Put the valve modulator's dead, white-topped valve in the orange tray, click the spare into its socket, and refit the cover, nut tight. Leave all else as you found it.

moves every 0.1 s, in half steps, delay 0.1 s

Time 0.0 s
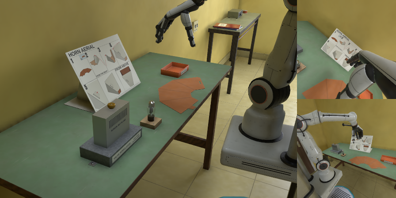C525 R532589597500600499407500538136t521485675i530648677m506649678r482650673l460647646e623525504

hold
Ri499500500m500498500
Ri497500500m500473498r500485502l500497502
Ri494500500m501437479r501441491l502469509
Ri493500499m502424446r502417458l509424494
Rm503447440r503432425l510415454
Rm502479459r502471436l506448436
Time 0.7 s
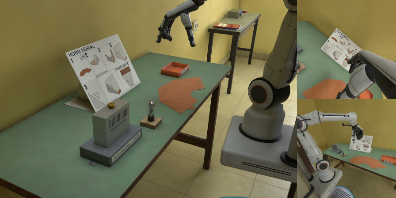C525 R532589597500600499407500538109t521484675i524647677m507582652r483586659l464606654e623525504

R500500500m501496485r501495468l501487452
Rm500499491l500501483
Ri500501500m500500493r501500497l501502492
R497500492t500506501i500496500
R491500478t500511501i500490500
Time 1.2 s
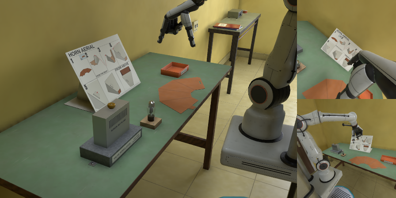C525 R532589597500600499407500538097t521484675i522643678m509562607r486557595l469554588e623525504

R479502455500502500500t500514501i500488500
R466504429t500513500i500489500
R457506412501502501500t500512500i500489500
R453508402501502501500t500511500i500495500
R451508401500502500500t500506500i500496500
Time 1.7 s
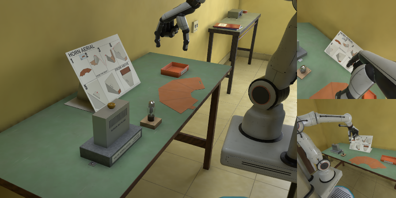C525 R525590582500600500408500539069t522504677i522626678m509562605r486557594l470556585e630527500

R451508401499502501500t500501500i500499500
R451506401499504501500t500511500i500486500m500500498r499500498l500500498
R453508402t500501500i500499500m500500501r499500500l500499500
R451508401497502503500t500513500i500489500m500500498r500500498l500500498
R451508401497502503500t500496500i500507500m500500501r500500501l500500501
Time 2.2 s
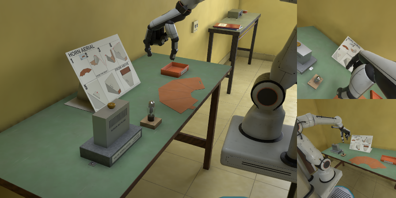C525 R512592555501600501409500542052t522515677i522615678m509562604r486557593l470555584e639528505

R451508401
R451508403497502500500
R450510402497504500500l501500500
R453510402
R453514402497502503500
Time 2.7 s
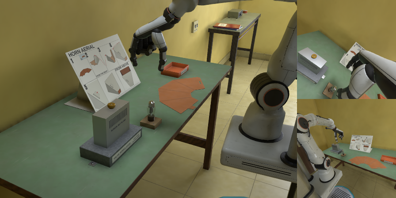C525 R499595528501600501411500545059t522512677i522622678m509562605r486557593l469555585e634526514

R453520405
R454530409
R459536413497500500500
R467534433
R479524458
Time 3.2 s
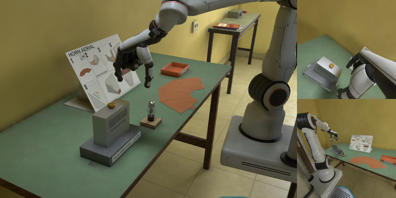C525 R487602502500600501411500546059t522511677i522622678m509562605r486557593l470555585e618524516

R491514480
R498504496
hold
hold
hold
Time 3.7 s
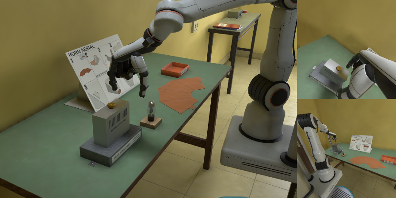C525 R483605495500600500411500546059t522511677i522622678m509562605r486557593l470555585e614524514

hold
hold
R503496503
hold
R503498503
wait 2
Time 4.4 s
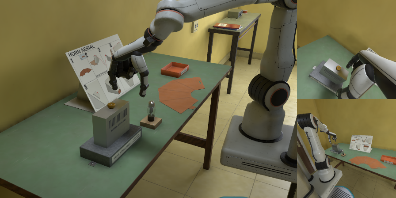C525 R484605496500600500411500546059t522511677i522622678m509562605r486557593l470555585e614524515

hold
R501504501
R501508501
R501510501
R503510503
R503510503
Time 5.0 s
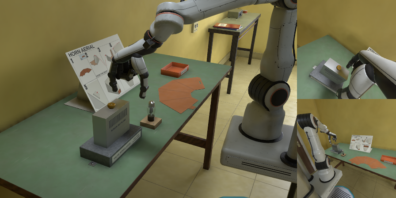C525 R484607496500600500411500546059t522511677i522622678m509562605r486557593l470555585e614524514

R501510501
R501510501
R503510500
R503510500
R501510501
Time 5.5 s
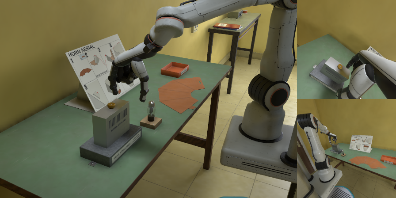C525 R484610496500600500411500546059t522511677i522622678m509562605r486557593l470555585e613524514

R503510503
R503510503
R501510501
R501510501
R501510501
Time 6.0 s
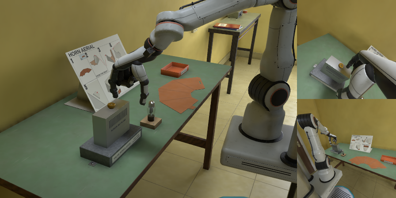C525 R484613496500600500411500546059t522511677i522622678m509562605r486557593l470555585e613524514

R501510501
R501510501
R501510501
R501510501
R503510503
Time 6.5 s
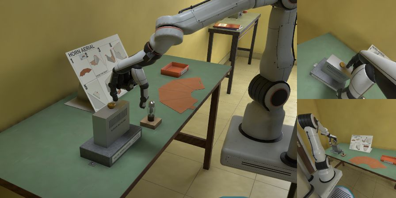C525 R484617496500600500411500546059t522511677i522622678m509562605r486557593l470555585e612524514

R503510503
R501510501
R501510501
R503510500
R501498501
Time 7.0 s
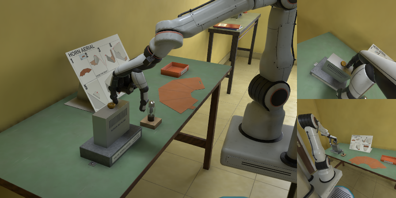C525 R484619496500600500411500546059t522511677i522622678m509562605r486557593l470555585e611524514

hold
hold
hold
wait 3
R493498502
R483496498
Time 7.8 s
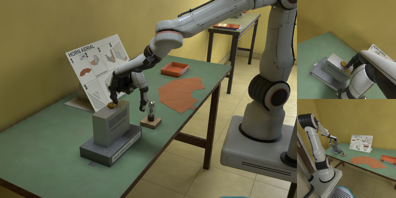C525 R484619496500600500411500546060t522511677i522622678m509562605r486557593l470555585e611524514

R480496489
R484498479
R491498463
R496498446
R506498442i503491501
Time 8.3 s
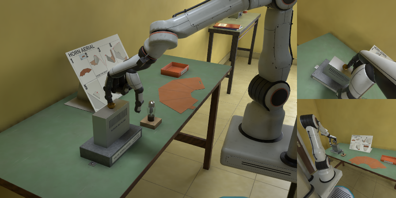C525 R480619492500600500412500547063t522511677i519630677m509562605r486557593l470555585e606525512

R517498450i504482502
R528500480i501479501
R527498512i500491500
R518498539i499502500
R507498554i499505500
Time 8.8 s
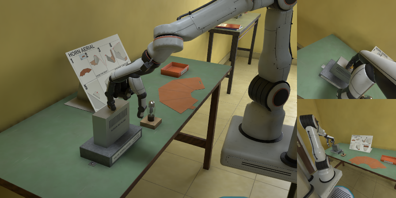C525 R483619484500600501411499546057t522511677i523616678m509562605r486557593l470555585e607525511

R496498554i499508500
R487500548i498514500
R476500522i498519500
R476500491i499516499
R485498464i500503500
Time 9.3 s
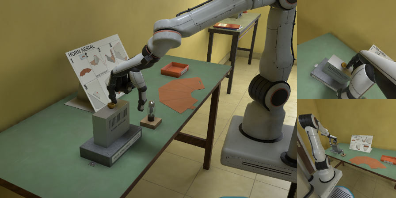C525 R481619494500600499411500546060t522511677i521623678m509562605r486557593l470555585e609525513

R495498448i501498500
R507498446i502491501
R519498454i503484502
R526500481i501481502
R524498512i500488500
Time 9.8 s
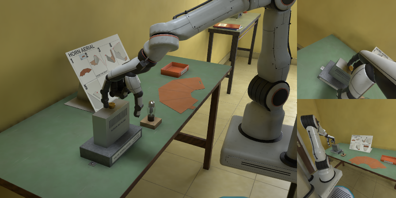C525 R480619483500600500411500546063t522511677i522628678m509562605r486557593l470555585e605525510

R516498538i500499500
R510498554i499503500
R497498555i499508500
R487500548i498514500
R476500522i498518500
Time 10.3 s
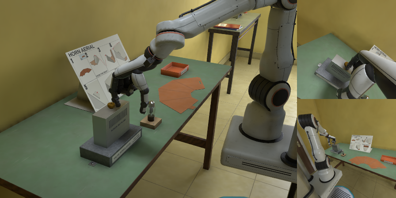C525 R484619491500600500411500546053t522511677i522609678m509562605r486557593l470555585e610525513

R476500491i499515499
R485498464i500503500
R495498448i501498500
R507498446i503491501
R517498453i504484502
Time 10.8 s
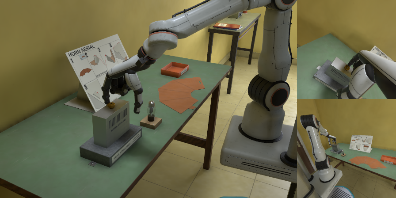C525 R479619489500600500412500547067t522511677i519637676m509562605r486557593l470555585e605525511

R525500482i501480502
R526500514
R518498539i499499500
R508498552i499503500
R496498554i499508500
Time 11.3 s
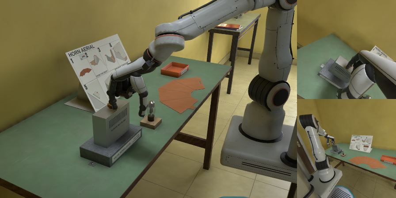C525 R484619486500600500411500546056t522511677i523615678m509562605r486557593l470555585e608525512

R485500547i498514500
R476498522i498518499
R476500491i500516499
R484500465i500504499
R495498448i501499500
